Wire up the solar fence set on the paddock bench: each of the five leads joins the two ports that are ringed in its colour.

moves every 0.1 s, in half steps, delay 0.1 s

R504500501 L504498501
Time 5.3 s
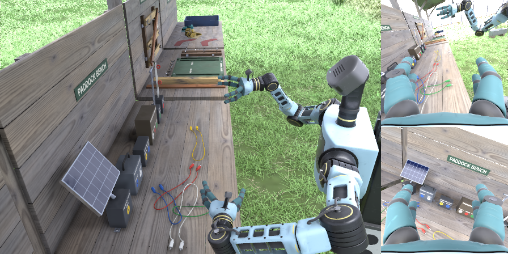C530 R535640583401507487485469594112t519434631i519566631m481566631r481434631e636693611 L523679451509507599597521490112t519566631i519434631m481434631r481566631e587646380

hold
hold
hold
R502498501
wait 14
R504494499 L502494501
R504480499e500482500 L502480501e498486499
R504462501e500464500 L503462499e498466499
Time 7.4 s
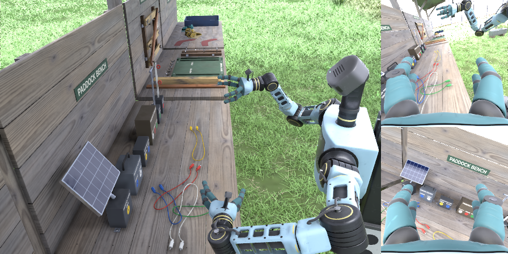C530 R535640583401507487485469594112t519434631i519566631m481566631r481434631e636693611 L523679451509507599597521490112t519566631i519434631m481434631r481566631e587646380

R504446501e498448499 L504444499e500448500
R504436501e494442500 L504436499e500442500
R504436501e494442500 L504436501e500444500
R502440501e496442501 L502440501e500446500
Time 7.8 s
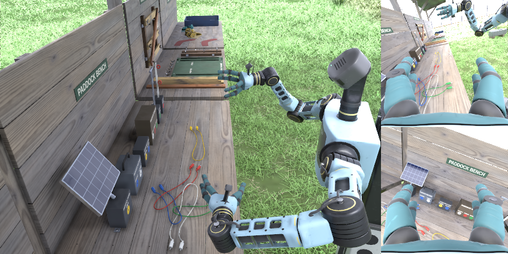C530 R535632583401507487485469594112t519434631i519566631m481566631r481434631e635686611 L523671451509507599597521490112t519566631i519434631m481434631r481566631e587638380

R502448501e500448500 L502448501e498450499
R502462501e507456498 L504460501e496458499
R504478501
hold
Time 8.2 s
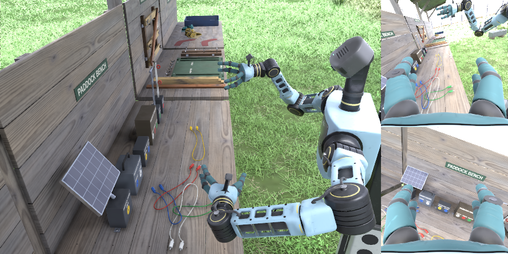C530 R535623583401507487485469594112t519434631i519566631m481566631r481434631e635676611 L523661451509507599597521490112t519566631i519434631m481434631r481566631e587629380

hold
hold
hold
hold
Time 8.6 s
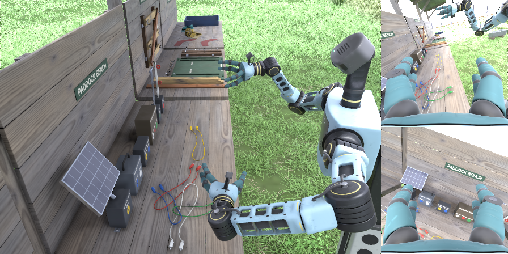C530 R535622583401507487485469594112t519434631i519566631m481566631r481434631e636675611 L523661451509507599597521490112t519566631i519434631m481434631r481566631e587628380

R512524483501500496500t500507500i500493500m500493500r500507500 L504492499t500493500i500507500m500507500r500493500
R520554467506500489500t500512500i500488500m500488500r500512500 L504486499t500488500i500512500m500512500r500488500
R529586449509498480500t500511500r500511500 Lt500488500i500512500m500512500r500488500
R530602439512496472500t500511499i500489499m500489499r500511499 L504492501t500489500i500511500m500511500r500489500
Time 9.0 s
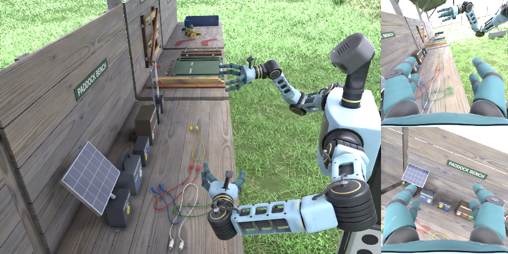C530 R536627579401511487484468593098t519443631i519558632m481558632r481442632e637676610 L523660451509507599597521490099t519557631i519442631m481442631r481558631e587627380

R526614433514496467500t500511500i500489500m500489500r500511500 Lt500489500i500511500m500511500r500489500
R518620432516494461500t500511495i500489497m500489497r500511497 L502498501t500489495i500511497m500511497r500489497
R518622432517494457500t500513488i500488490m500488490r500512490 Lt500489489i500511492m500511492r500489492
R520618431518492455500t500517482i500486485m500486485r500514485 Lt500483482i500514485m500514485r500486485
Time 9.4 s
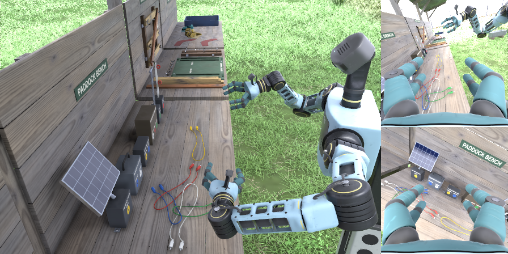C530 R540648568406531486475464590072t519457629i519545630m481545630r481455630e641679609 L523659451509507599597521490072t519543629i519455630m481455630r481545630e587627380

R527616429518490455500t500514485i500485484m500485484r500515484 Lt500486485i500515483m500515483r500485483
R532614427518490455500t500510489i500488487m500488487r500512487 Lt500489489i500513486m500513486r500487486
R539614427516488455500t500508494i500491490m500491490r500509490 Lt500492494i500509490m500509490r500491490
R543612428516488455500t500504497i500492494m500492494r500508494 Lt500493496i500509494m500509494r500491494
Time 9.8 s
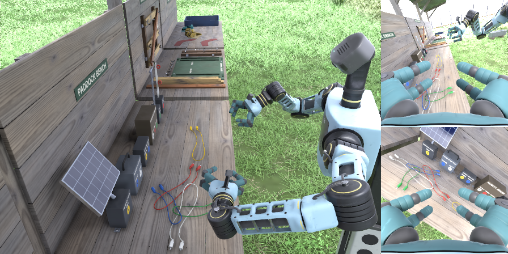C530 R545669555418556487461463584038t519474611i519529613m481529613r481472613e636681607 L523659451509507599597521490039t519526611i519471613m481471613r481529613e587627380

R548610430515488457500t500503499i500496497m500496497r500507497e467514473 Lt500498498i500507497m500507497r500493497
R552610431513488458500t500503500i500497499m500497499r500503499 Lt500498500i500503499m500503499r500497499
R558608433512488460500t500502500i500498499m500498499r500502499 Lt500499500i500502499m500502499r500498499
R561608435510488461500t500507496i500491495m500491495r500508495 Lt500495498i500506497m500506497r500494497
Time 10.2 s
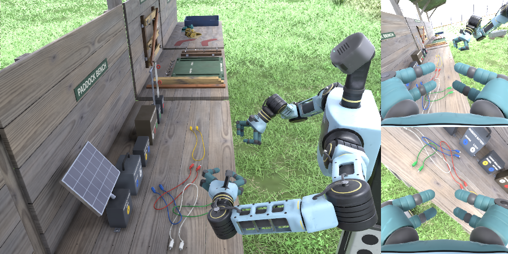C530 R553689543435575488447467578028t519479609i519523609m481523609r481478609e631684602 L523659451509507599597521490028t519522609i519478609m481478609r481522609e587627380

R556606437510488467500t500502499i500497499m500497499r500504499 Lt500498499i500504498m500504498r500496498
R549602441506490470500t500499501i500499501m500499501r500500501 Lt500500501i500500501m500500501r500500501
R538588448504492476500t500497502 Lt500502501
R531572456504494482500
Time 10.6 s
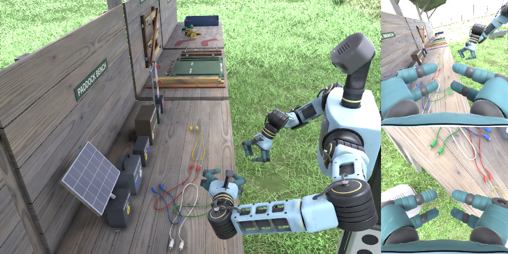C530 R562708532452587489436474572022t519481608i519519608m481519608r481481608e630690596 L523659451509507599597521490023t519520609i519481608m481481608r481519608e587627380

R520544473501496490500
R511520487
hold
hold
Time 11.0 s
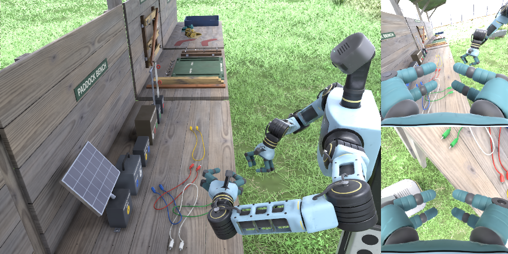C530 R565715527458590489433477571024t519480609i519520609m481520609r481480609e630693592 L523659451509507599597521490025t519521609i519480609m481480609r481520609e587627380

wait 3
R504498501 L506498502
hold
R505498504 L506496502
hold
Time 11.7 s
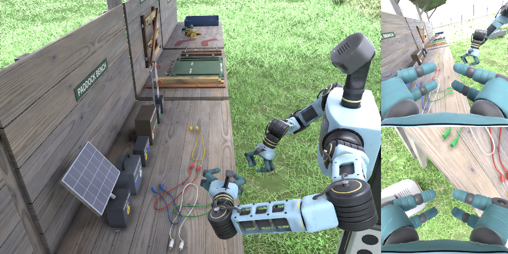C530 R565715527458590488433478571024t519480609i519520609m481520609r481480609e630693592 L523659451509507599597521490025t519521609i519480609m481480609r481520609e588627380

hold
R502500501
hold
L503500503499500502500
L495504507500496506500
L481510517498488516500
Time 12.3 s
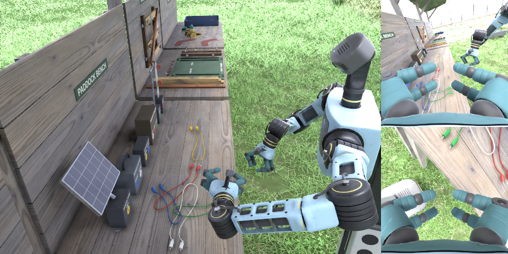C530 R565715527458590488433478571024t519480609i519520609m481520609r481480609e630693592 L523659451509507599597521490025t519521609i519480609m481480609r481520609e588626380

L465518526498480529500e494512500
L447528534495470543500e491514501
L433538540489462554500e491516501
L418548539482454564500e489526500
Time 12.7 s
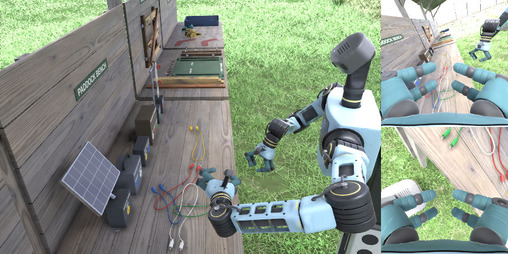C530 R565715527458590488433478571024t519480609i519520609m481520609r481480609e630693592 L517662455498508600594535499025t519521609i519480609m481480609r481520609e587628380

L411556534468448571500e489530500
L407566524456444576500e489532500
L410574508442444575500e489532502
L418582492427446569500e494534500
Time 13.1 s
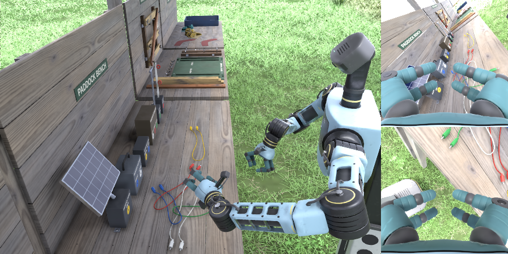C530 R565715527458590488433478571024t519480609i519520609m481520609r481480609e630693592 L501671461466516593570570514025t519521609i519480609m481479609r481520609e585634380

L433588474412448562500e497540501
L452590457399454551500
L474590442393462538500
L499590432388470522500
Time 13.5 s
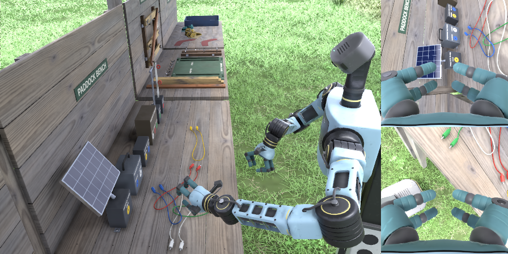C530 R565715527458590488433478571024t519480609i519520609m481520609r481480609e630692592 L487687457432533565536593490025t519521609i519480609m481479609r481520609e584641380

L520582426388480509500
L538572424393488496500e506536500
L547560428403494487500e506538502
L551550433415496483500e509536499
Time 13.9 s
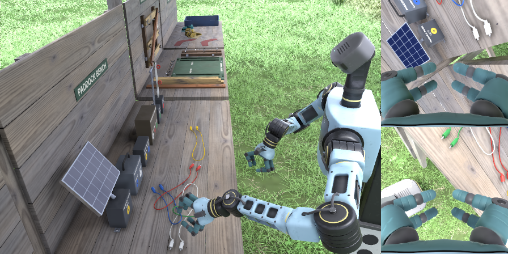C530 R565715527458590488433478571024t519480609i519520609m481520609r481480609e630692592 L488702444421556526532573440025t519521609i519480609m481479609r481521609e584646381

L550536443430500482500e506526500
L543524458448500484500e506522500
L532514471465500485500e504520501
L521506484e504516501
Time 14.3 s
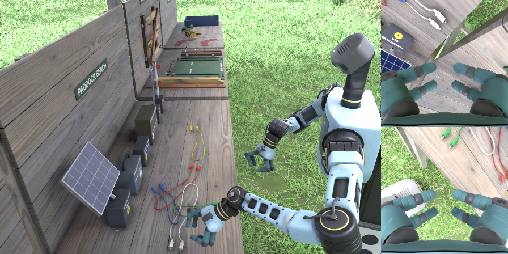C530 R565715527458590488433478571024t519480609i519520609m481520609r481480609e630693592 L495709434427568498537537415025t519521609i519479609m481479609r481521609e585650380

Le502508501
hold
hold
hold
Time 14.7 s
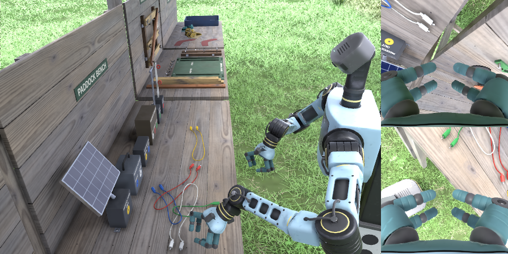C530 R565715527458590488433478571024t519480609i519520609m481520609r481480609e630693592 L498710431430571492539529413025t519521609i519479609m481479609r481521609e585651380

B503498501
B509494505
B518488510
B527482514
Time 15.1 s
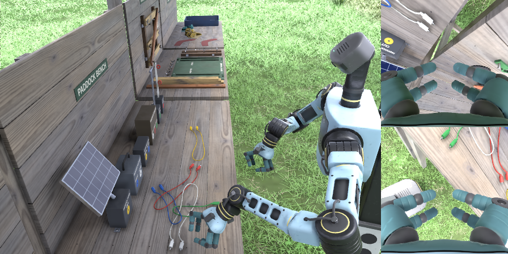C530 R564715528458590488432477570024t519480609i519520609m481520609r481480609e628693593 L497710432430571492540529413025t519521609i519479609m481479609r481521609e585651382

B535477518
B541473521
B547470524
B552467527
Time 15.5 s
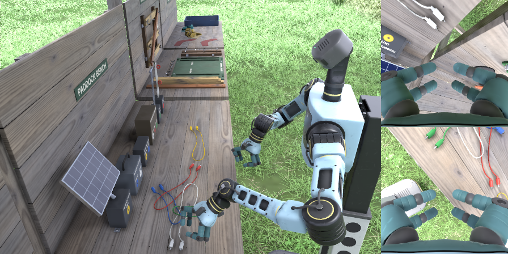C530 R550715539459590486428478566024t519480609i519520609m481520609r481480609e613693606 L489710439430571488544529415025t519521609i519479609m481479609r481521609e581652392

B555465529
B557463530
B558463530
B558463530
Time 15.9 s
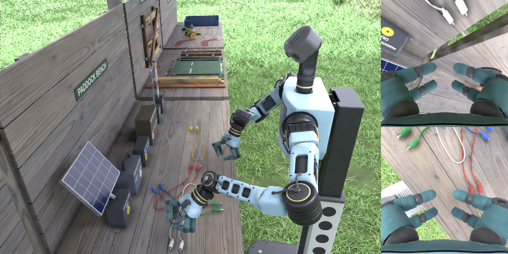C530 R529715552460590482423478560024t519480609i519520609m481520609r481480609e587693624 L476710447432571482552529419025t519521609i519479609m481479609r481521609e572651408

B556465529
B553467527
B548469525
B542473522
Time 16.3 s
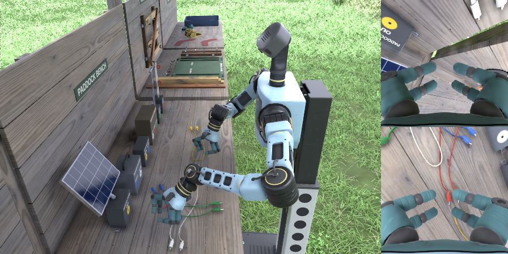C530 R506715563462590479418478553024t519480609i519520609m481520609r481480609e558693640 L463710454434571476558529424025t519521609i519479609m481479609r481521609e562651423

B535477518
B527482514
B519487510
B511493506
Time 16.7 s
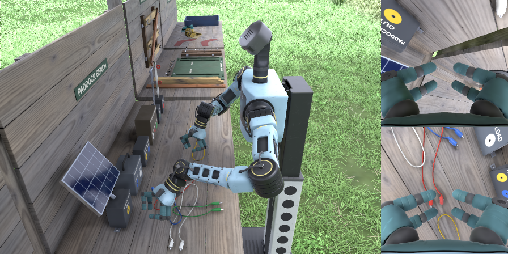C530 R493715569463590477416478549024t519480609i519520609m481520609r481480609e538693649 L455710459435571473562529427025t519521609i519479609m481479609r481521609e554650433

hold
hold
hold
hold
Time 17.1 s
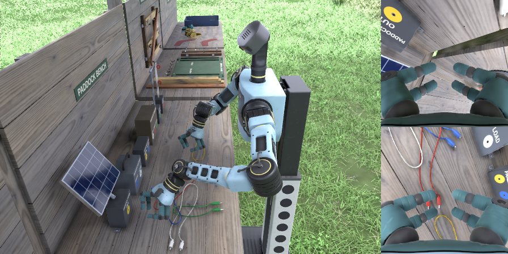C530 R492715569463590477415478548024t519480609i519520609m481520609r481480609e535693650 L454710458435571472563529428025t519521609i519479609m481479609r481521609e553650435

hold
hold
hold
hold
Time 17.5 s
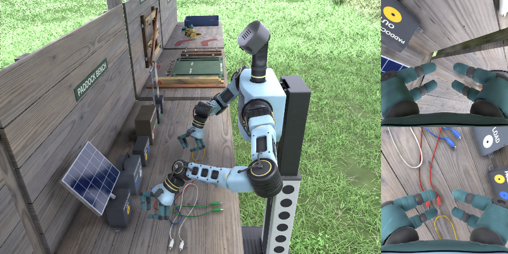C530 R491715570463590477415478548024t519480609i519520609m481520609r481480609e535693650 L454710458435571472563529428025t519521609i519479609m481479609r481521609e553651435

R502526505509506480500
R499554510521512459500
R495574513531516443500
R498576512534516440500e456496438
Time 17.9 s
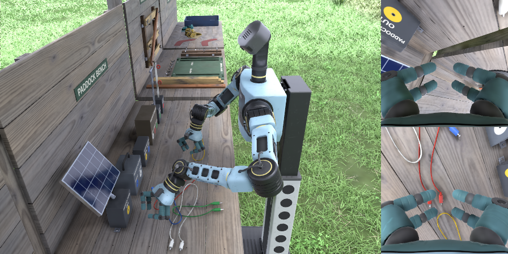C530 R491721571475596485415486551024t519480609i519520609m481520609r481480609e533693647 L455710458435571472563529428025t519521609i519479609m481479609r481521609e553651435

R500566511524512456500e461488461
R502552511515508476500e478488486
R503532510
hold
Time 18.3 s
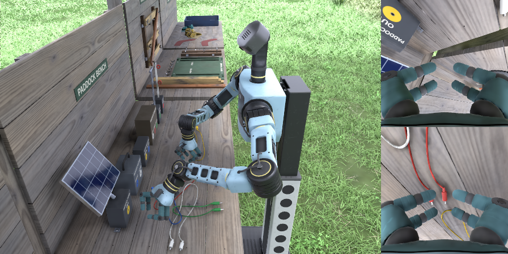C530 R491733573499600500417500555024t519480609i519520609m481520609r481480609e527692640 L454711458435571472563529428025t519521609i519479609m481479609r481521609e553651435

R503504503500500500500
hold
hold
R503520497500486500500t500498500i500503500m500503500r500498500
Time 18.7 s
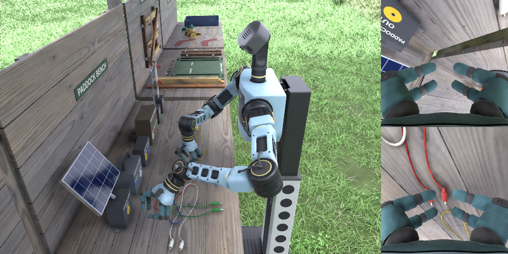C530 R491734573500600500417500556024t519480609i519520609m481520609r481480609e527692640 L454710458435571472563529428025t519521609i519479609m481479609r481521609e553651435

R505542493500472500500
R507560492500460500500i500502500m500502500r500498500
R508564494498460499500
R507558498498472499500
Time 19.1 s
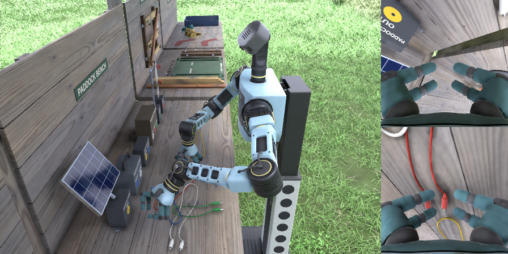C530 R492741572500600501409500541028t519478609i519522609m481522609r481478609e527692639 L454710458435571472563529428025t519521609i519479609m481479609r481521609e553651435

R504548501
R504530501499494502500
R502514501
hold
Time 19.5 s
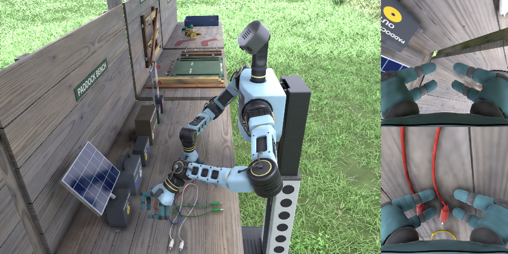C530 R492748571500600500405500532028t519478609i519522609m481522609r481478609e528693639 L454710458435571472563529428025t519521609i519479609m481479609r481521609e553651435

hold
Rr500499501
Rt500504501i500496501m500496501r500504501
hold
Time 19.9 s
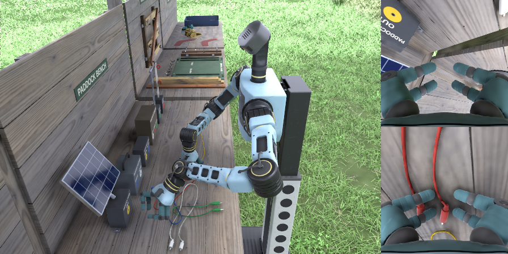C530 R492748571500600500405500532028t519478609i519522609m481522609r481478608e528693639 L454710458435571472563529428025t519521609i519479609m481479609r481521609e553651435

Rt500505501i500495501m500495501r500504501
R501502503500502500500t500505500i500495500m500495500r500504500
Rt500505500i500495500m500495500r500505500
Rt500505500i500495500m500495500
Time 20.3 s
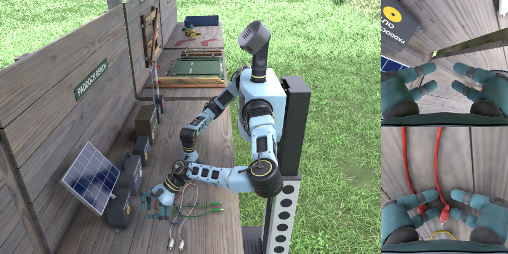C530 R492748571500600500405500532016t519484609i519516609m481516609r481483609e528693639 L454710458435571472563529428025t519521609i519479609m481479609r481521609e553651435

Rt500505501i500496501m500496501r500504501
R504502501t500505501i500496501m500501501r500499501
Rt500505500i500495500
Rt500505500i500495500r500499500
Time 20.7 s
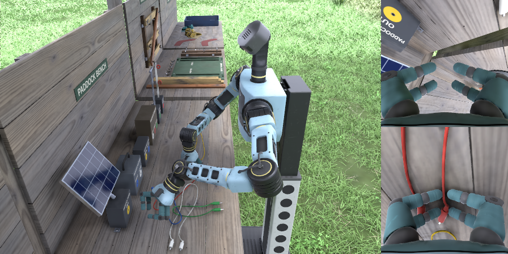C530 R492748571500600500405500532005t519490609i519511609m481515609r481486609e528693639 L454710458435571472563529428025t519521609i519479609m481479609r481521609e553651435

Rt500505500i500495500
Rt500505500i500495500
Rt500503497i500495496m500494497r500505497
Rt500510491i500485487m500483488r500516488
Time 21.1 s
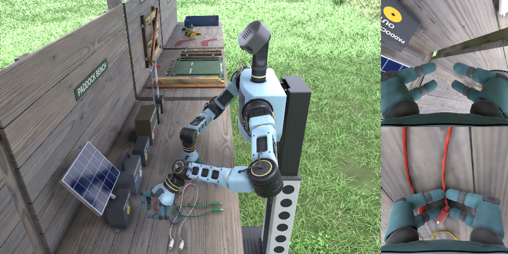C530 R492748571500600500405500532000t519493610i519509610m481516609r481485609e528693639 L454710458435571472563529428025t519521609i519479609m481479609r481521609e553651435

Rt500515484i500478476m500477477r500523478
R501502503t500516484i500477475m500477476r500523477
hold
Rt500515486m500478478r500521480
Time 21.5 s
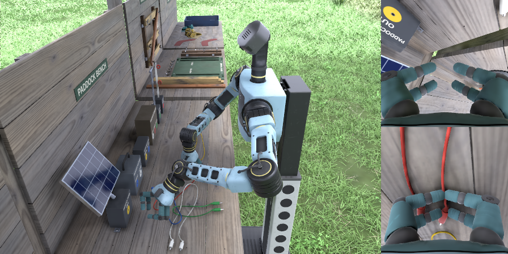C530 R492749571500600500405500533000t519494607i519507607m481512607r481489606e528694639 L454710458435571472563529428025t519521609i519479609m481479609r481521609e553651435

Ri500479477
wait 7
R501494503
R501474503
R501448504499498504500
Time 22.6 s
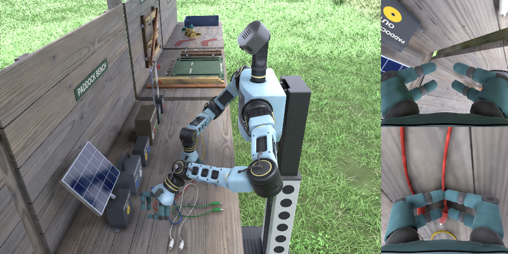C530 R492748571500600500405500533000t519495607i519507607m481512607r481489606e528693639 L454710458435571472563529428025t519521609i519479609m481479609r481521609e553651435

R499416515492488516500
R495394532487476531500e501468570
R488398564488460547500
R484416592493448555500
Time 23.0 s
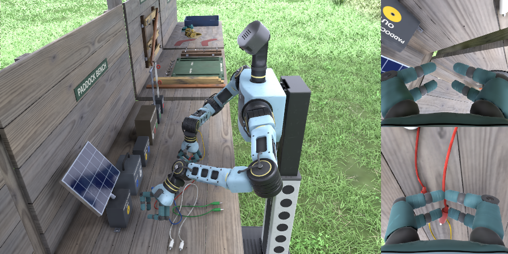C530 R491734574489599494404490525000t519495607i519507607m481512607r481489606e528691645 L454711458435571473563529428025t519521609i519479609m481479609r481521609e553651435

R481448614508436549500
R479474624525428538500
R478492628537424526500
R479500626545422518500
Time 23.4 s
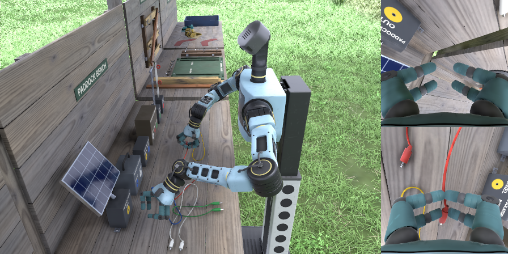C530 R487725593465593490408464486000t519495607i519507607m481512607r481489606e535680667 L454710459435571472562529428025t519521609i519479609m481479609r481521609e553651435

R479504626548424513500
R479504626551424512500
R478502628552424510500
R477504630550424503500
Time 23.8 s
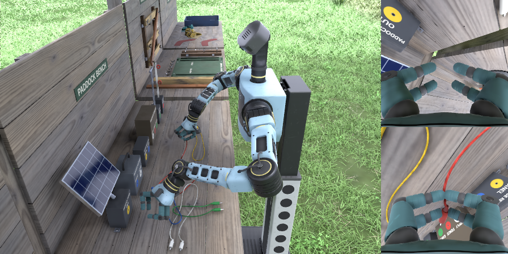C530 R483726615459591499429468438000t519494608i519507607m481512607r481489606e544667679 L454710458435571472562529428025t519521609i519479609m481479609r481521609e553651435

R473506630545426486500
R467512628539428469500
R451520620525432454500
R435528604513436445500
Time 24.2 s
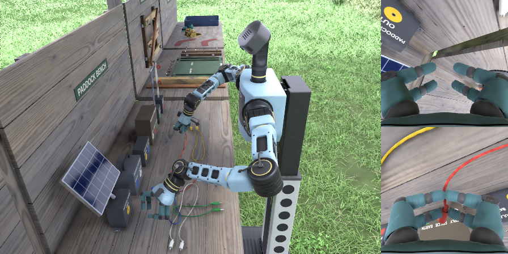C530 R477728638467594506462493408000t519494608i519507607m481512607r481489606e550657685 L454710459435571472562529428025t519521609i519479609m481479609r481521609e553651435

R423532574500448445500
R418534545493460453500e397528444
R429528519494476470500e409526444
R444522508496488486500
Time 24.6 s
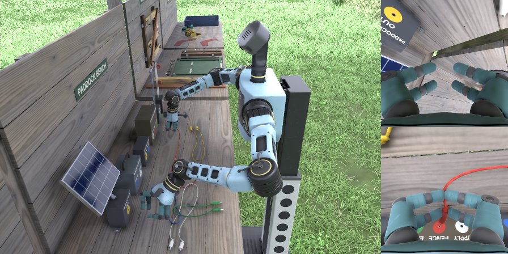C530 R465734650496600500490500400000t519494608i519507607m481512607r481489606e538660679 L454710459435571472563529428025t519521609i519479609m481479609r481521609e553651435

R468512501
hold
hold
hold
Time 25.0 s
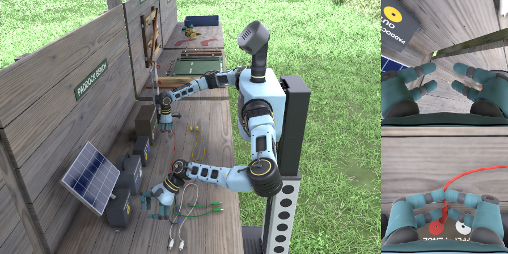C530 R459736651500600499494499400000t519494608i519507607m481512607r481489606e530663674 L454710459435571472563529428025t519521609i519479609m481479609r481521609e553651435

hold
hold
hold
hold
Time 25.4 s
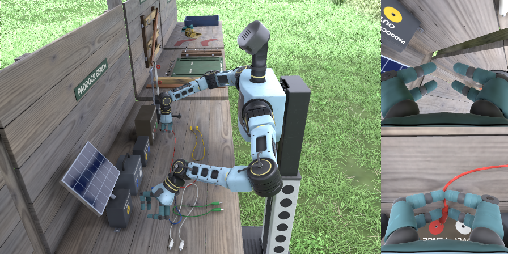C530 R459736651500600500494500400000t519494608i519507607m481512607r481489606e530663674 L454710459435571472563529428025t519521609i519479609m481479609r481521609e553651435

R503500499
hold
hold
hold
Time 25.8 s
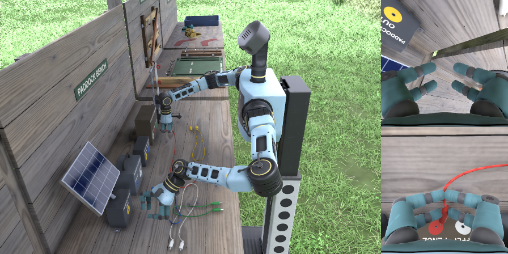C530 R459736651500600500493500400000t519494608i519507607m481512607r481489606e530663673 L454710459435571472563529428025t519521609i519479609m481479609r481521609e553651435

R496506518500486500500
R489514532502474501500
R482518538501464503500
R482516534501464503500
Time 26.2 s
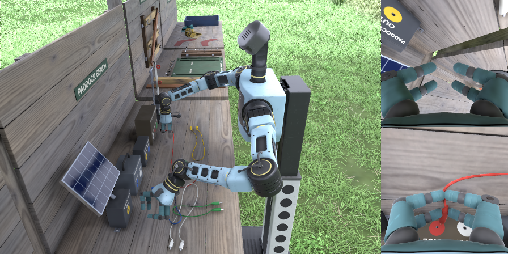C530 R458738654500600500503500400000t519494608i519507607m481512607r481489606e530663673 L454710459435571472563529428025t519521609i519479609m481479609r481521609e553651435

R482508521501474503500
R484502509
R486498504
R489498502
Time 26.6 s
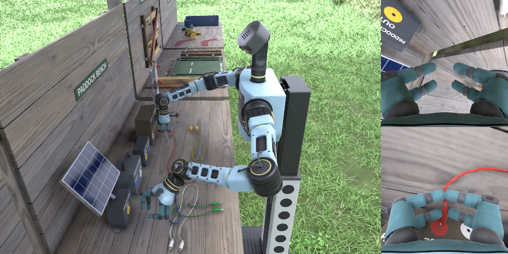C530 R454739657499600500517500401000t519494608i519507607m481512607r481489606e528664671 L454710459435571472563529428025t519521609i519479609m481479609r481521609e553651435

R489500500
R489500502
R487498502
R485498501
